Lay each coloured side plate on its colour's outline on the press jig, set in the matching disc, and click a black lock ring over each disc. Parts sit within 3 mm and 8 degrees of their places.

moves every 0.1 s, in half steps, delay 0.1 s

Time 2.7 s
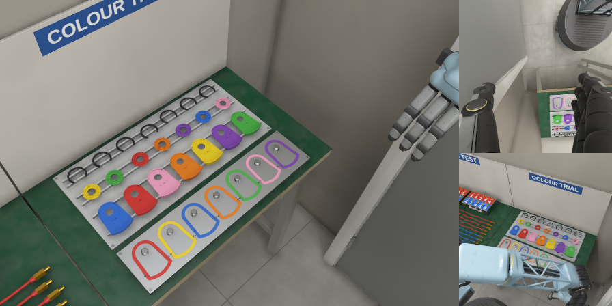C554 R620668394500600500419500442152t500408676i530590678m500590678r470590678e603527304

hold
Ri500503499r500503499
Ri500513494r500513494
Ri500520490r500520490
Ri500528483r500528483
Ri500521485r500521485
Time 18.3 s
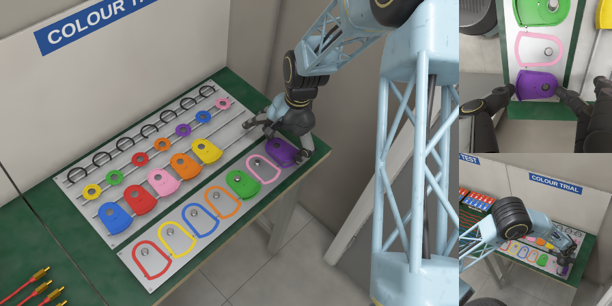C554 R553728421499600500432500573077t500448675i530612666m500548678r470612666e562563356

hold
R500504500
R502510500
R502516500
R502518500
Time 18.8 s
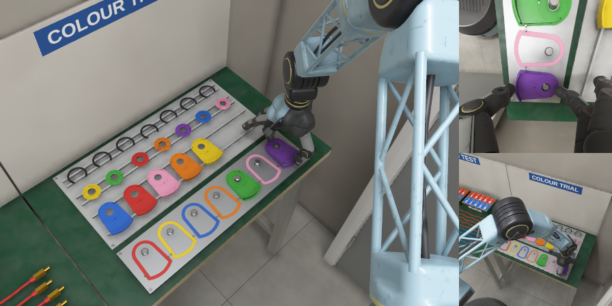C554 R553729421500600500432500573077t500448675i530612666m500548678r470612666e562564357

R500516500
R500512500
hold
R500502500
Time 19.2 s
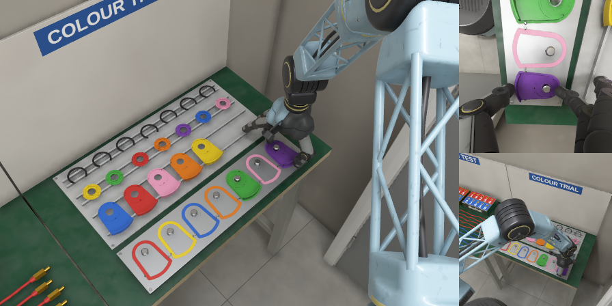C554 R553732421499600500432500573077t500448676i530612666m500548678r470612666e562566358

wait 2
R500500500t500502500m500496499
Rt500501500m500499500
R500498500t500499500m500501500
R500496500
R500490500t500499500m500501500
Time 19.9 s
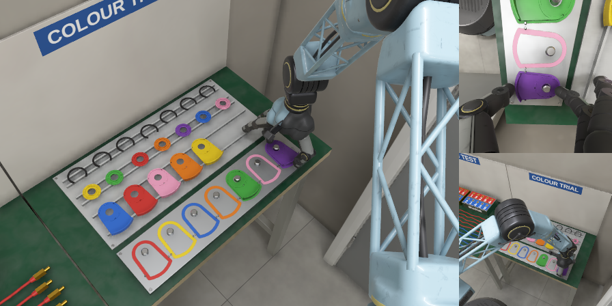C554 R553732421499600500432499573078t500448676i530612666m500549678r470612666e562566358

R498482500t500498500m500501500
R492470499t500496500i500503498m500504500r500503498
R482464498t500494500i500508494m500507500r500508494
R458472500i500509493r500509493
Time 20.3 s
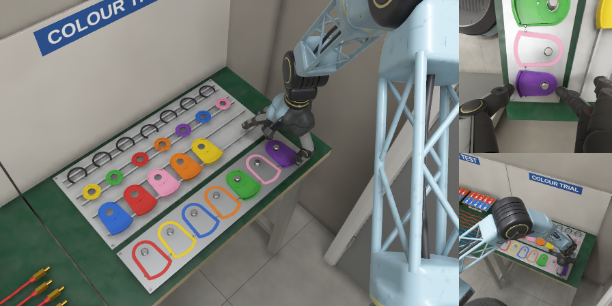C554 R552728422499600500432499573083t500445676i530614665m500551678r470614665e562563357

R432486500i500508494r500508494
R406498499i500505496r500505496
R394500498i500503497
R388500499502500500500i500501499r500501499
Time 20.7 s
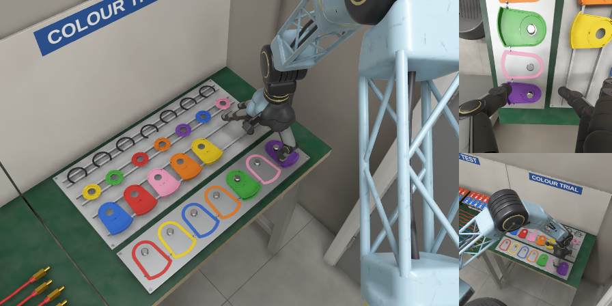C554 R537725422500600500432500573091t500442676i530624658m500556678r470624658e554561355

R386500499i500503497r500503498
R386500499i500503497
R392502498i500504496r500502498
R410510499
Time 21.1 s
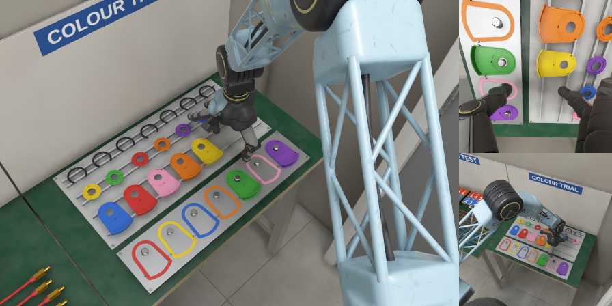C554 R515725421500600501432499573091t500441676i530621660m500556678r470624657e539563355

R432516502502500502500i500503497
R460516500
R482510500
hold
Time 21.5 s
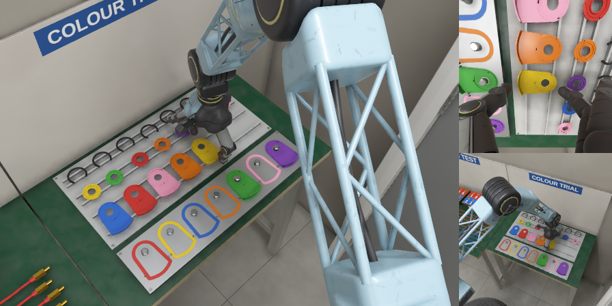C554 R502728421499600501432498573091t500441676i530620661m500556678r470625656e530566355

Ri500503497
hold
hold
R500504498i500503497
R500510498
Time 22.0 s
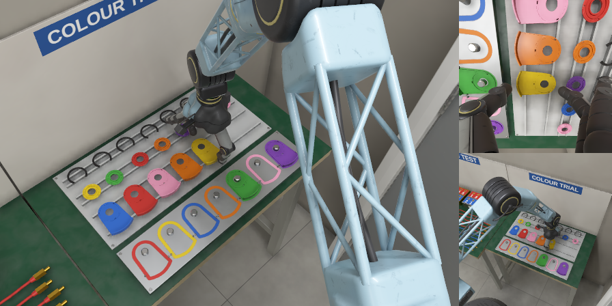C554 R502728421499600502432498573091t500441676i530619662m500556678r470625657e530567355

R502518498i500503497
R502520500t500501500i500507494m500498500
R500518500t500505500m500495500
R500512500500498500500t500508500m500491500
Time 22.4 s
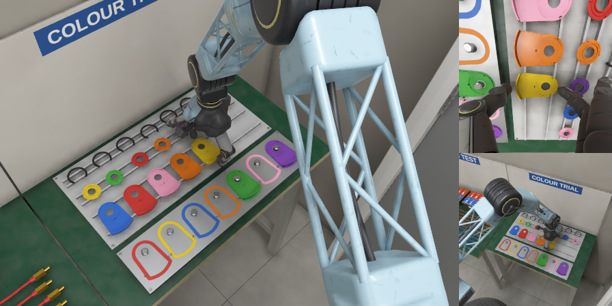C554 R502732421499600501432498573090t500442676i530620661m500555678r470625657e529569356

Rt500511497m500489496
Rt500502500i500501499m500497500r500499501
Rt500502501i500497503m500496501r500494505
Ri500494505r500493506
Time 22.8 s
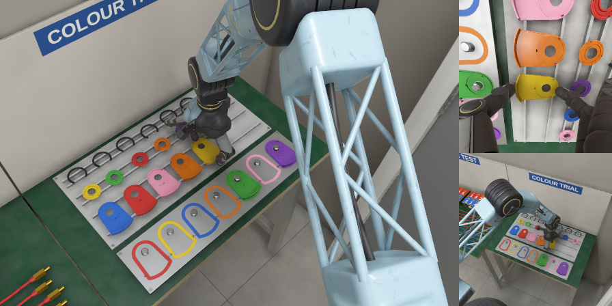C554 R502733421499600502431498572079t500448675i530624658m500550677r470625657e529570357

Rt500508500i500493506m500489498r500493506
R500498500i500494505m500491498r500492506
R500488500i500495504r500493505
R498474496t500506499i500498501
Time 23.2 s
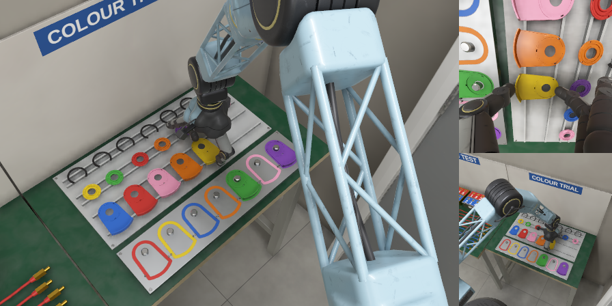C554 R502732421499600502431498572077t500449676i530617664m500549677r470615665e530569357

R497460490r500496503
R495462473t500505500m500492499r500498501
R488476453i500497502
R483492428498500500500
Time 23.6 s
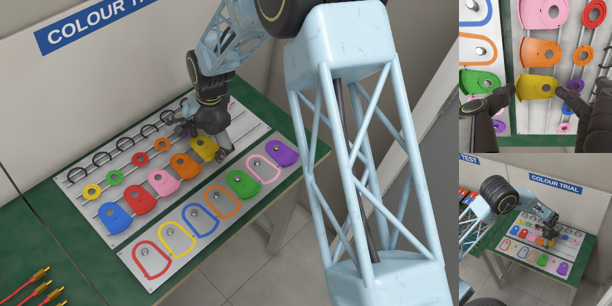C554 R501725418499600502431498573077t500449675i530615665m500549677r470610668e530564354

R476498413r500501499
R477498405
R475498403498500498500r500502499
R475500403
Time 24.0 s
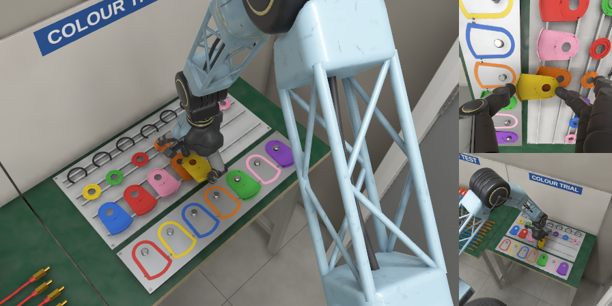C554 R497725400499600501431498573077t500449676i530612667m500549677r470611667e525557347

R475502403
R475500401i500501499
R475498401
R475500403
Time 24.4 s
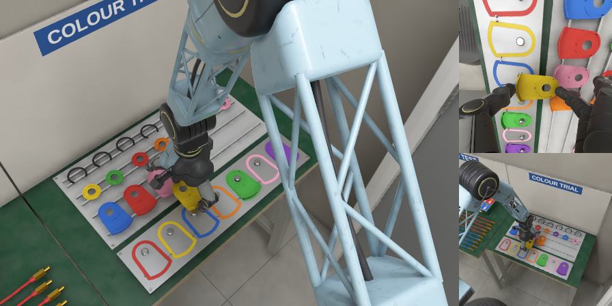C554 R492725381499600501431499573077t500449676i530612667m500549677r470613666e518551339

R477502405
R480508414
R483512428498500500500
R488516453
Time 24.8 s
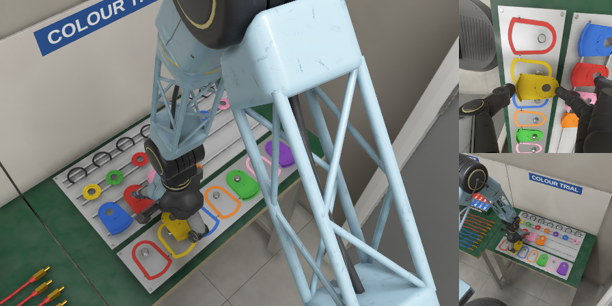C554 R487726362500600501431499573077t500449676i530613666m500549677r470613666e510547331

R494512475
R499508492
R498502498498500500500
hold
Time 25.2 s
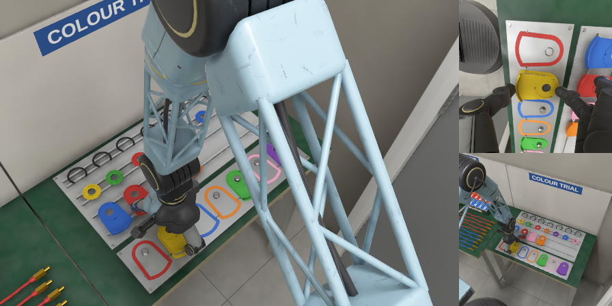C554 R486728357500600500431500573077t500449676i530613666m500549677r470613666e506548330

hold
hold
R502504500
R502510502
R502518502
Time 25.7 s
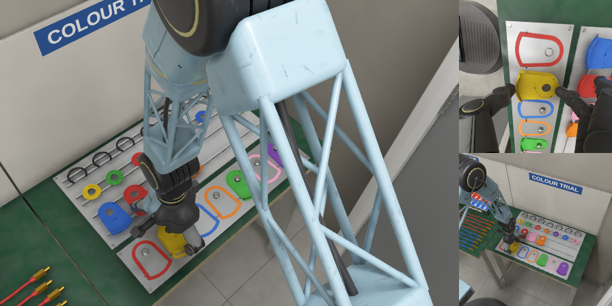C554 R486728357500600500431500573077t500449676i530613666m500549677r470613666e507548331

R502520500
R502516498
R500510500
R500504500502500500500
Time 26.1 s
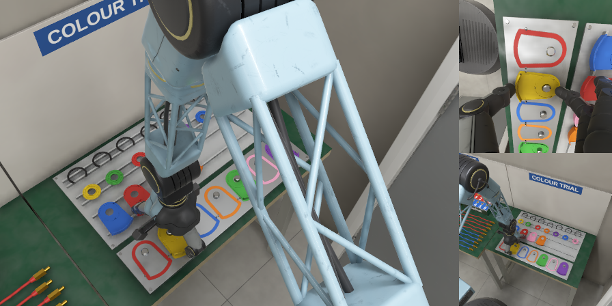C554 R486732358500600499431500573077t500449676i530613666m500549677r470613666e505551333

hold
hold
hold
Rt500504500m500494499
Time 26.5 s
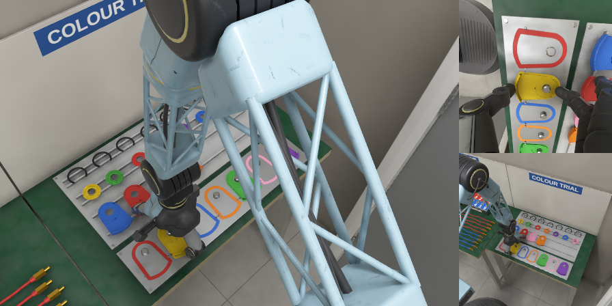C554 R486732358500600500431499573077t500449676i530613666m500549677r470613666e505551332

R500498500t500501500m500498500
Rt500499500m500500501
R500494500m500501501
R500490500t500499500
R500482502t500498500m500502500
R501470506t500496500i500502499m500504500r500502499
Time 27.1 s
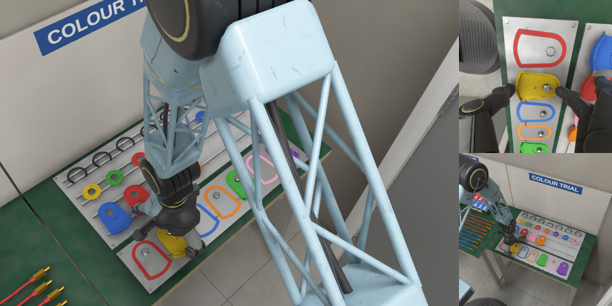C554 R486731358500600500431500573079t500448676i530613666m500550678r470613666e505550332

R500462516t500493500i500507495m500506500r500507495
R502472542i500508494m500506500r500509493
R503488571t500496500i500508494m500503500r500508493
R505500593i500505495
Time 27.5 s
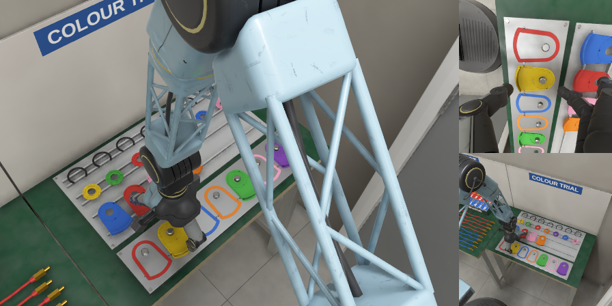C554 R486725361500600501431499573089t500443676i530619662m500556678r470618662e509546330

R504500605i500503497r500503497
R505498611502502502500i500502498r500502498
R505500613
R505502613
